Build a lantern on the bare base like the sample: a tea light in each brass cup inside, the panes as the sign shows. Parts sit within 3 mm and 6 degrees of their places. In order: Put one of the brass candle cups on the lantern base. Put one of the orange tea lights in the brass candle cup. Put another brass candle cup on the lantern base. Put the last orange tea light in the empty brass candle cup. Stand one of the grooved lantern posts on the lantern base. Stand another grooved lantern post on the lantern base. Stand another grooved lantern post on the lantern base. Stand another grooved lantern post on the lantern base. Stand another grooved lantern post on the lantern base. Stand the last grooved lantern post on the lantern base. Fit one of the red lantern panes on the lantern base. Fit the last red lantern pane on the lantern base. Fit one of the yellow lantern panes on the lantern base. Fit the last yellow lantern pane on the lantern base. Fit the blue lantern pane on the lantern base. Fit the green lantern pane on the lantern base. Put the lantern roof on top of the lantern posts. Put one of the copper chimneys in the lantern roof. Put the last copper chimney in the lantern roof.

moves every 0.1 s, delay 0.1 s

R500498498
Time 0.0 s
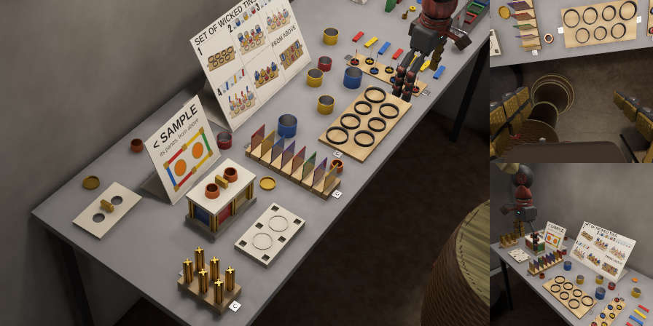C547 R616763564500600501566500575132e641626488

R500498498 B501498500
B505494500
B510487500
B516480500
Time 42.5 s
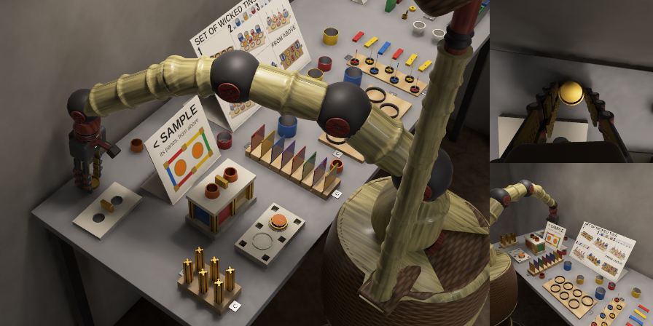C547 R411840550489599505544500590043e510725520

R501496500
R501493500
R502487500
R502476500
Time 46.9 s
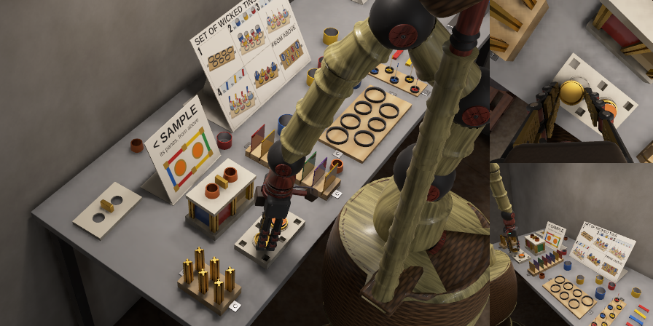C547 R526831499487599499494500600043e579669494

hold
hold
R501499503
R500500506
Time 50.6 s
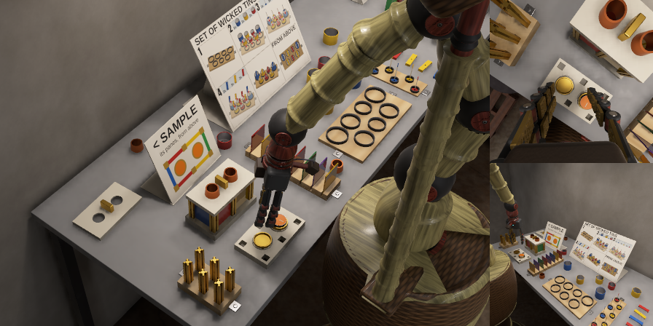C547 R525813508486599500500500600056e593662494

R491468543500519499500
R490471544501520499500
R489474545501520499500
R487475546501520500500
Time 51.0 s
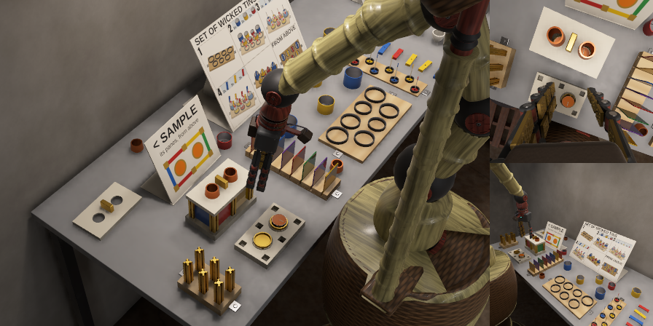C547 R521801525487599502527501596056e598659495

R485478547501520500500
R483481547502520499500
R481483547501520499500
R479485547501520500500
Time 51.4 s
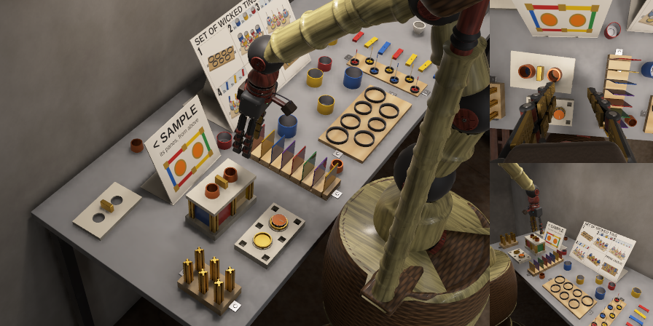C547 R514792544489599506552501585056e594659499

R478487547501520500500
R477490546501519500500
R475492545502519500500
R474494544502520500500
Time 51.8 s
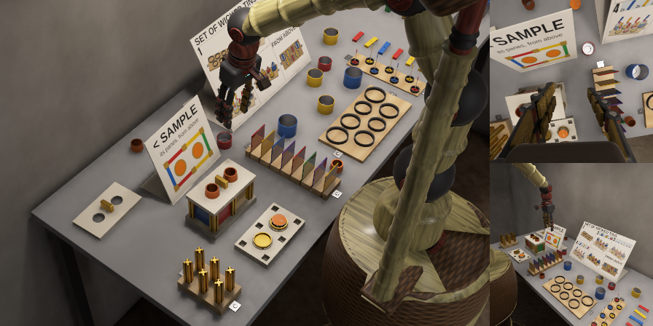C547 R505788564492599508574501567056e584661507

R472497543501520500500
R471500543501519500500
R470505541501519501500
R469509540501519501500
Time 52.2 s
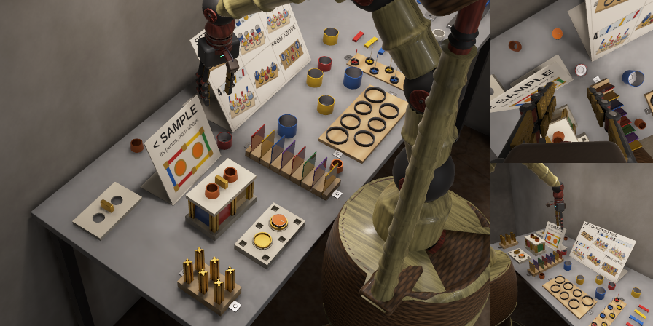C547 R493787582495599510590499544056e571667519

R469513537501520501500
R469518535501520500500
R469524531501519501500
R470529528501519501500
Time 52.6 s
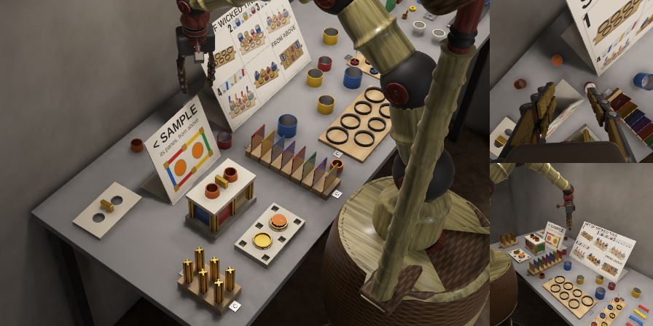C547 R479794597499599511599499517056e557677531

R474536523501519501500
R478541519501518501500
R483546513501515501500
R488547508501512501500
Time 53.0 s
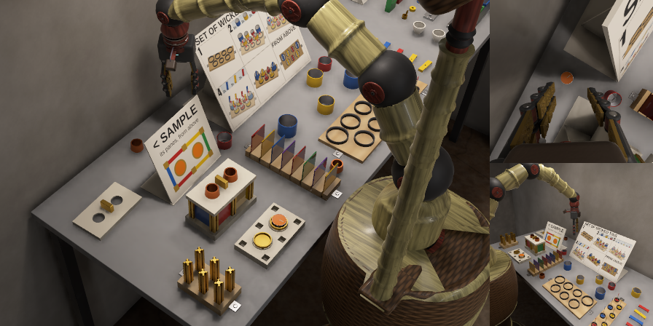C547 R468810607502599511599499490056e543692541

R494544504501507501500
R499537501501503501500
R502526500
R502516499
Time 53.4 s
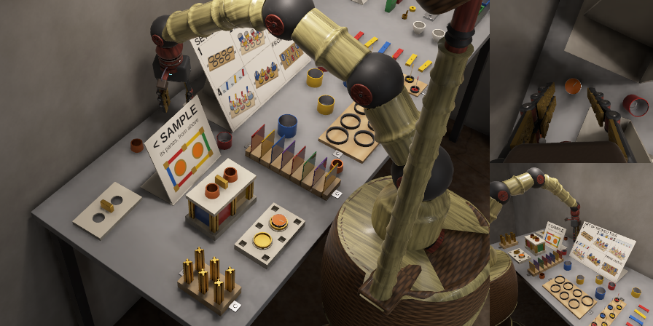C547 R465827609503599511598499481056e536704546

R502508499
R501504500
hold
R501499500
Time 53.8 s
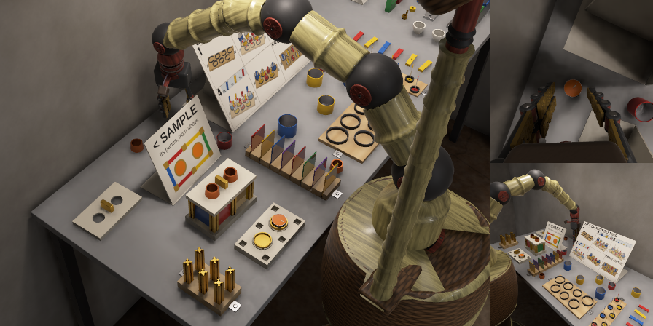C547 R465831609503599512598500481056e535706546

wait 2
R502498500
R502499500
R503504501
R504510501
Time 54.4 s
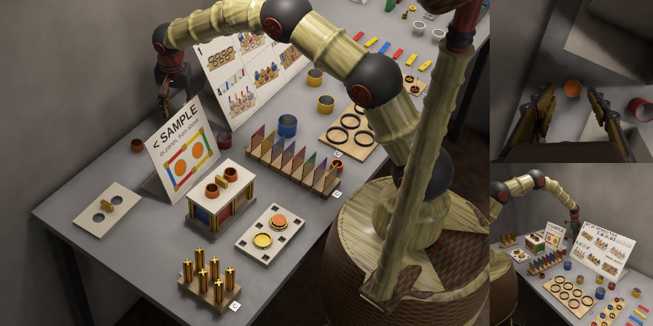C547 R465831609503599512598500481056e535707546

R504515501
R503516500
R503512500
R502507500
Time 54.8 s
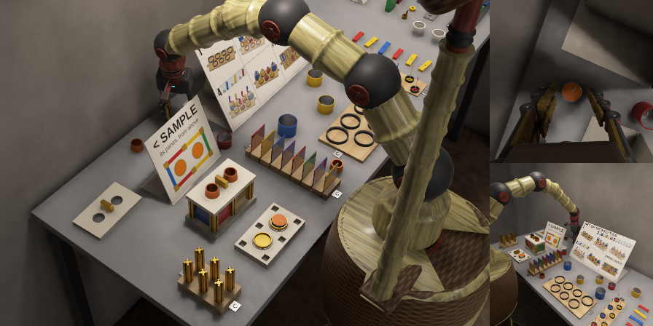C547 R466837609503599512598500481056e534710548

hold
hold
hold
hold
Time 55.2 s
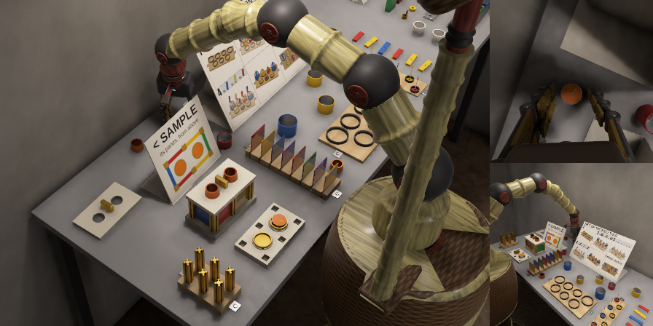C547 R466839609503599512598500481056e534711548

R501499499500501500470
hold
hold
R502498500
hold
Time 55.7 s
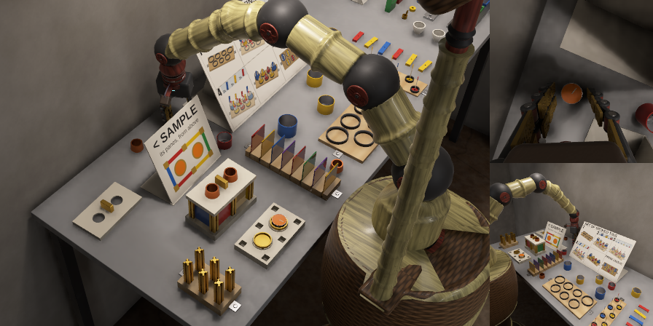C547 R466840609503599512598500480052e533711548

hold
hold
hold
hold
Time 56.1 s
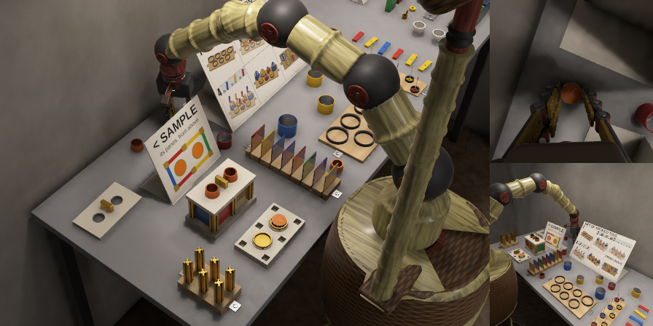C547 R466839609503599512598500480036e533711548

hold
R501497500
R501494500
R502488500
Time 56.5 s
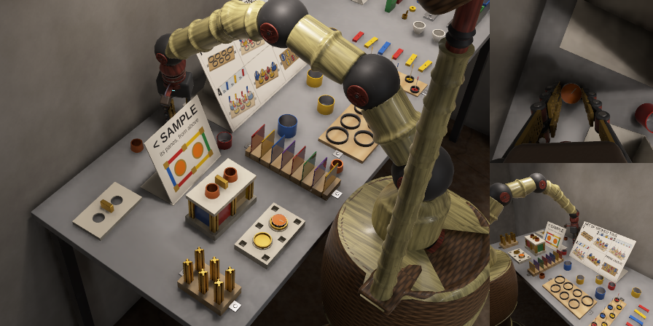C547 R466839609503599512598500480035e533711548

R502478500
R501468500
R501456500
R501447499
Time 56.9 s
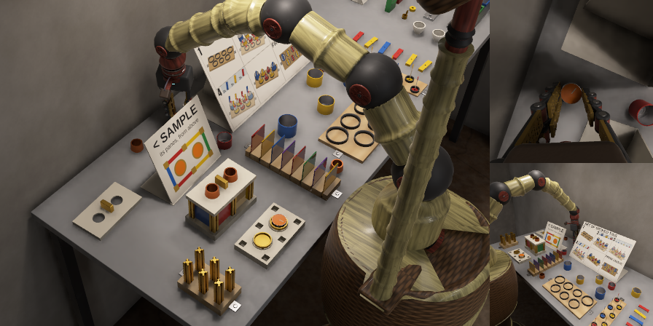C547 R466832609502599512598500480035e535706547

R501442494
R502444487
R503447478
R505451471
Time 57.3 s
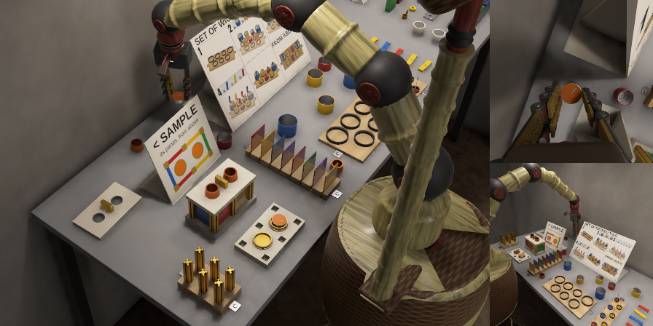C547 R466810606502599512598500480035e541695541

R507457462
R510463457
R513471452
R515477449
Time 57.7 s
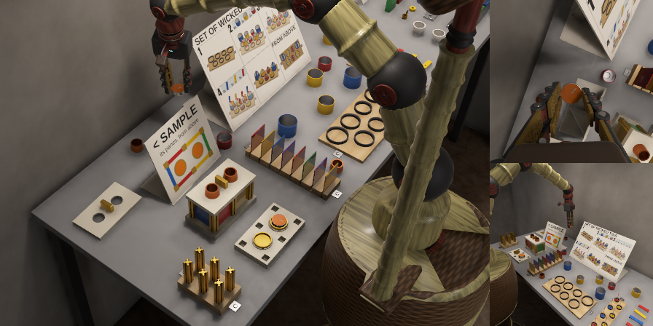C547 R468792591502599513598501480035e548682530

R517484447499500500500
R520489447
R523495447
R524498448
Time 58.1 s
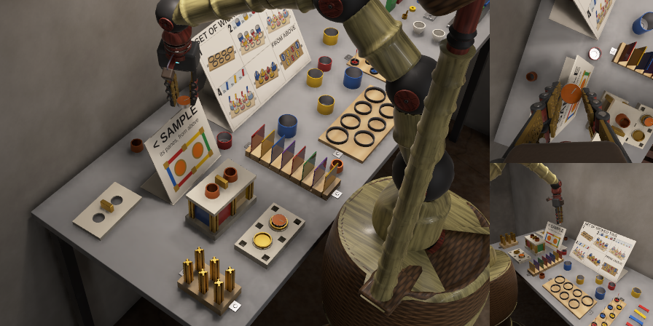C547 R475785570502599513598501480035e558672517

R526502449
R528504450
R530508450
R531511452
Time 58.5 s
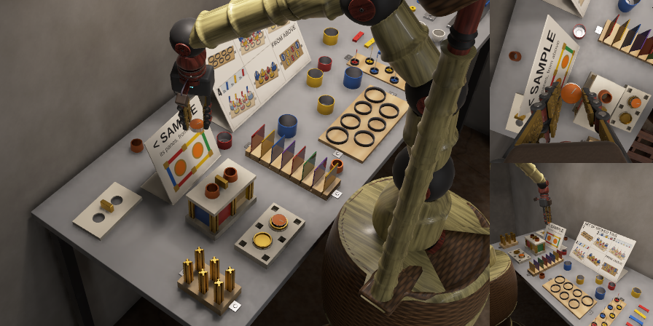C547 R485786549502599513598501480035e568666507

R532514454
R533516456
R535519457
R536522459
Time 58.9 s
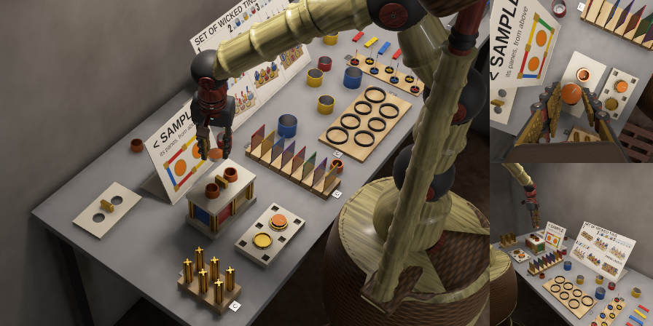C547 R497792529502599513598501480035e578663499

R536525462
R536527464e508500492
R536530467499500500500e504501493
R535533471e499504494
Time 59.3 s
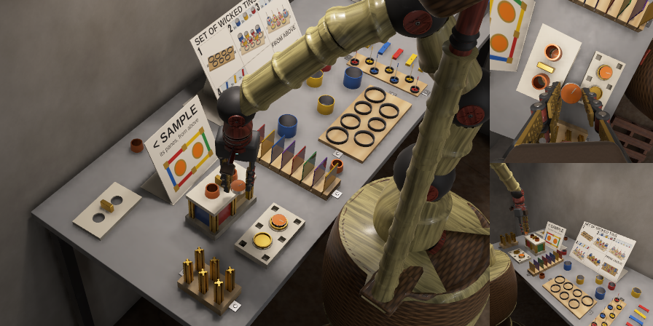C547 R511803513502599512598501480035e584662494

R531538476e489507495
R525540482
R516537489
R508531495
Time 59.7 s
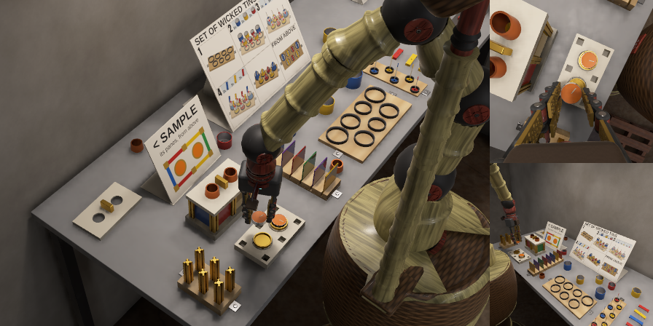C547 R523818502502599512598500480035e581665492

R503521499
R502512500
R502505500
R502501500
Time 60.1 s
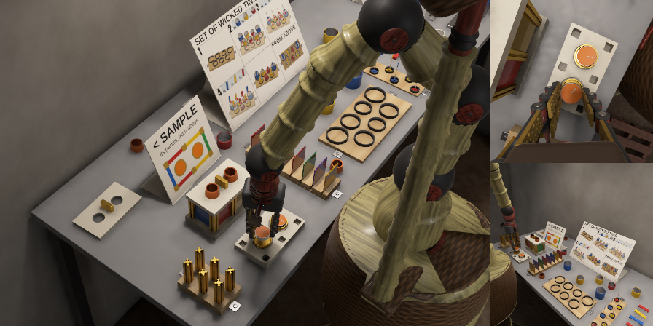C547 R524829501502599512598500480035e574669492

hold
R501499501
hold
hold
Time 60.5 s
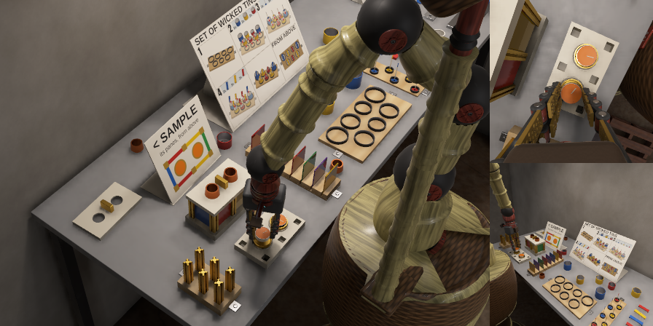C547 R524829501502599512598500480035e573669492

hold
R502500499
R502502499
R501503499500499500500
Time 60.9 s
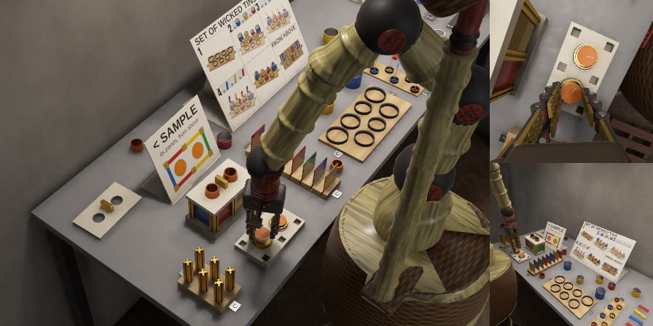C547 R525830501502599512598500480035e573669492

R500503499
R501504500
R502504500500500501500
R502504500
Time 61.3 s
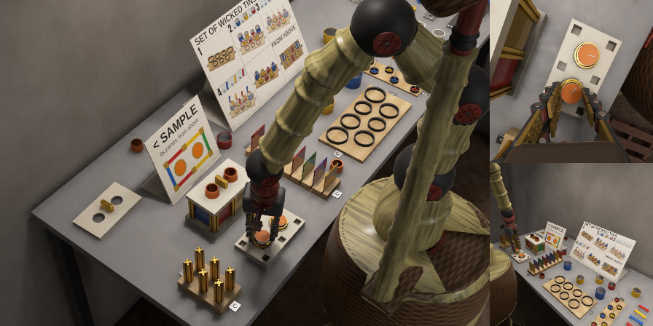C547 R524832501502599512598500481035e571671492

R501503500
R501503500
R501502500
hold
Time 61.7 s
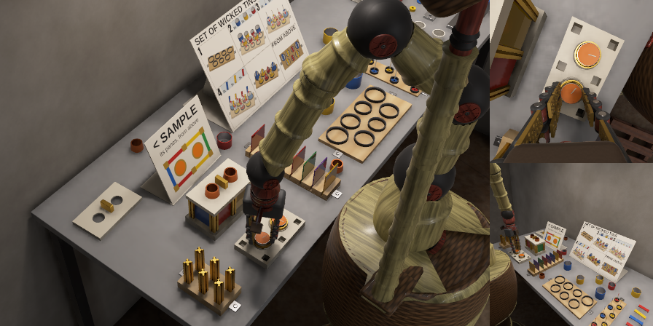C547 R524834501502599512598501481035e569672492

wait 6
R501498500500500500521
hold
hold
R501499500
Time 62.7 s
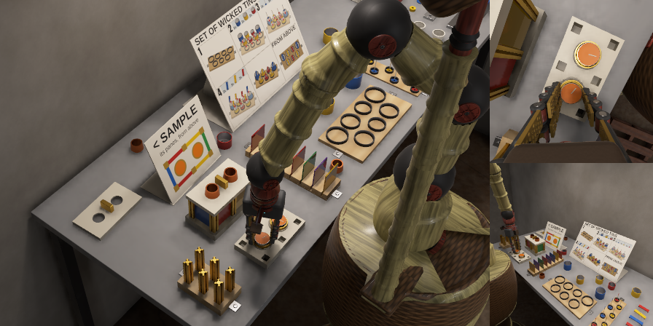C547 R524834501502599512598501481038e569672492

hold
hold
hold
R501496500
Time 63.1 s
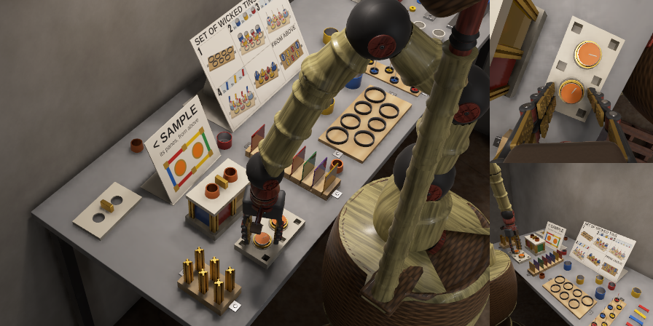C547 R524834501502599512598501481057e569672492

R501493500
R501490500
R502489500
R502491500
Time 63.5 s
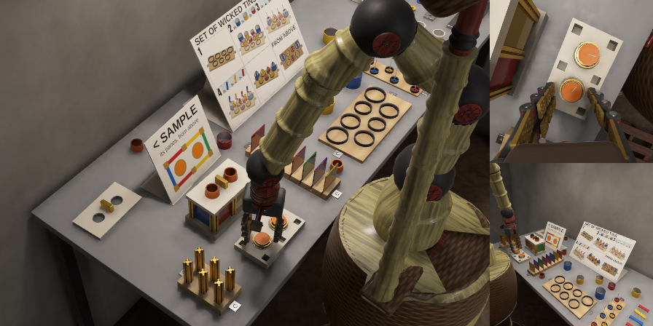C547 R524832501501599512598501481057e571671492

hold
R501497500
hold
R501498500500500500472
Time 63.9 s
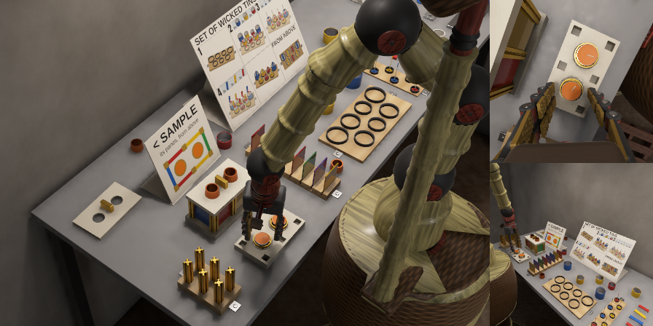C547 R524830501502599512598501481057e573670492

R502496500
R501490500
R499482497500501500500
R496473491499503500500
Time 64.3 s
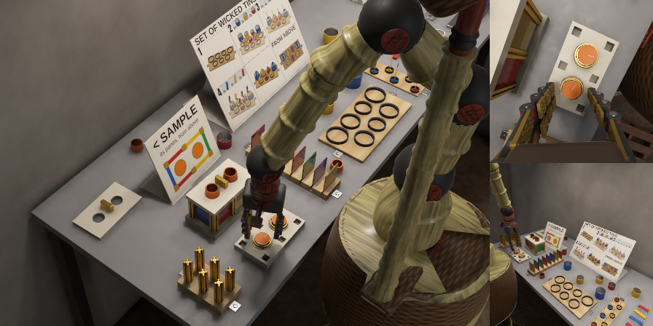C547 R524828500501599512598501481056e574669491

R490470480498508500500
R483472469497513501500
R479475462496517501500
R478478459495518501500
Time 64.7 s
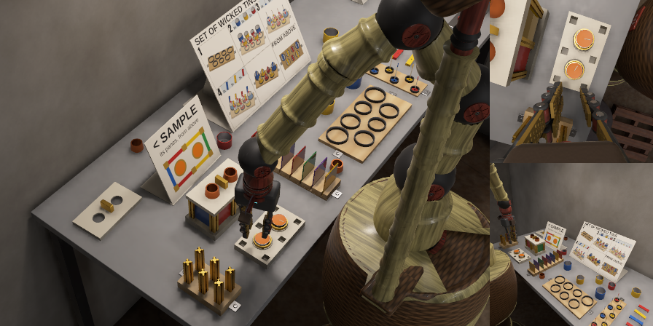C547 R519817491502600509595501468028e580665489

R478480460495517501500
R479483462496516502500
R482487466496514502500
R486492471496511501500
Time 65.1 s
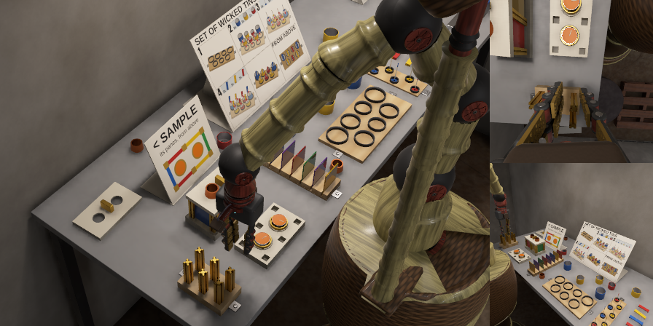C547 R509809475501600503584501446029e579664486

R490497480497507501500
R494501488
R498502494
R500501498
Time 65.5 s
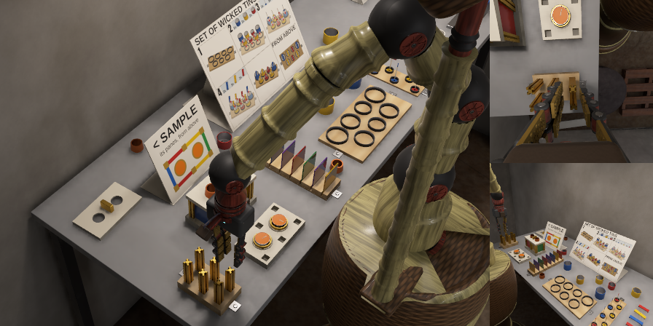C547 R505809467500600501580500440029e576665484

hold
R501499500
hold
hold
R501499500
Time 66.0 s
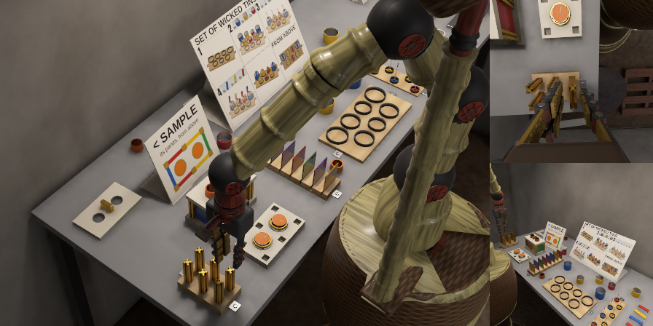C547 R505809467500600500580500440029e576665483

R502504499
R502510498500499500500
R502518498
R501522499
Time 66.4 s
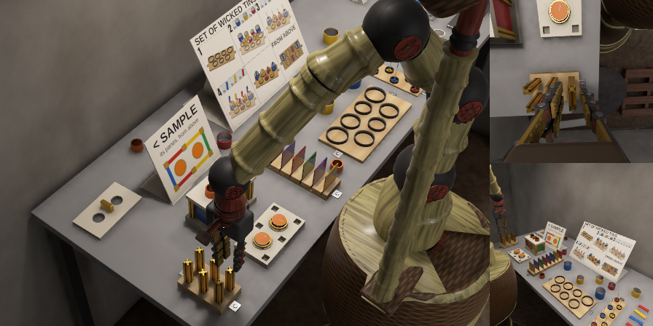C547 R505813466500600500580500440029e574666483

R502522500
R502517500
R503511500
R502506500
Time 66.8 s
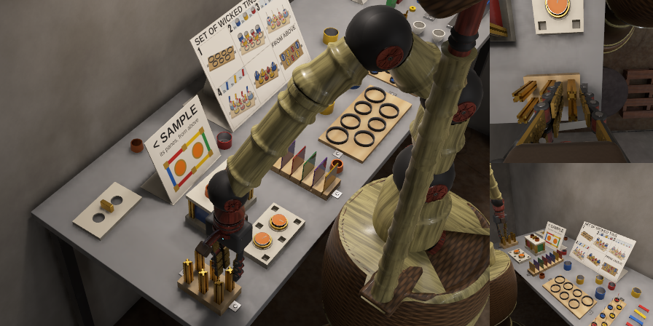C547 R505821466501600500580500440029e568670481

hold
R501499500
hold
hold
R502498500500500500479
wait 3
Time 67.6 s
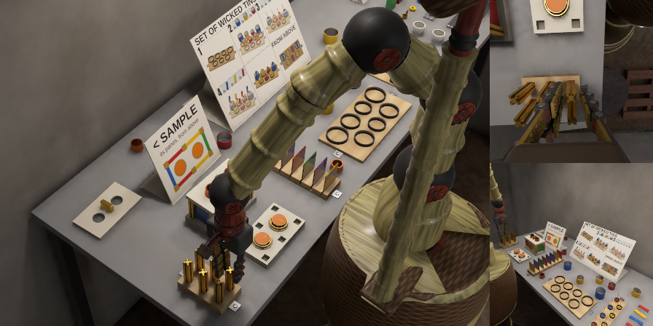C547 R505823466501600500580500440029e566671481

hold
hold
hold
hold
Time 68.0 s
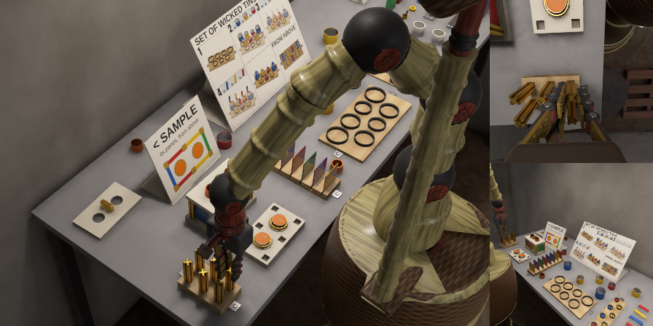C547 R505823466501600500580500440016e566671481

hold
hold
R501496500
R501492500
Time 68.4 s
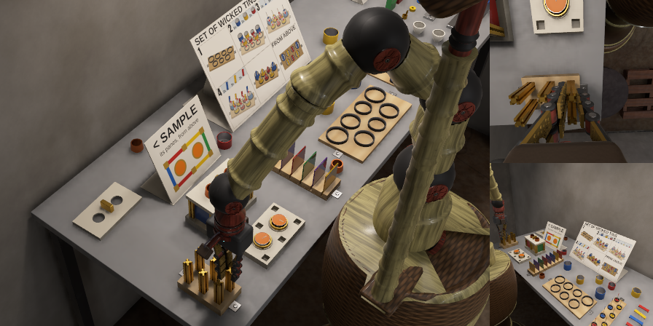C547 R505823466501600500580500440015e566671481

R501483500
R501472500
R505464505
R513461514
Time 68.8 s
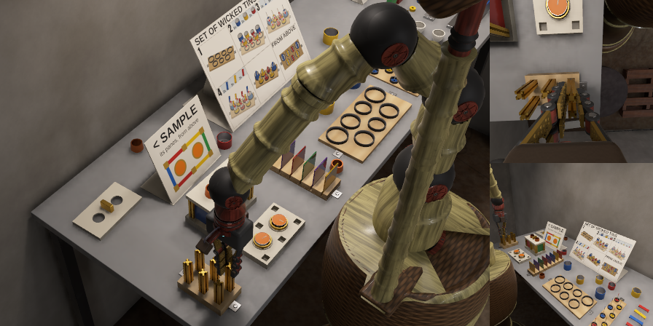C547 R505817466500600500580500440015e571668482

R522468526500500500500
R531481537
R537491544
R538496546
